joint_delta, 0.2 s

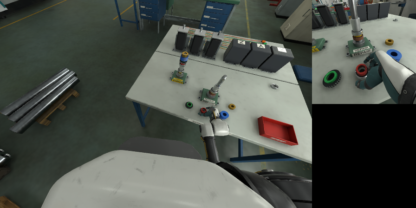R joints -15 13 102 -3 -37 75, 434 -303 17, 49 42 -76, 65 -76 0, 45, tips 16 6 124, 16 87 126, 6 44 72, -10 41 62, -22 40 57. Torso joints 462. Base. Camera 56 4 698, 50 6 -86, 11 -99 0

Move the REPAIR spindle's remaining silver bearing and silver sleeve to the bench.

R501500503501496500499t500501500i500499500m500500502r500499504l500500502 B500500500
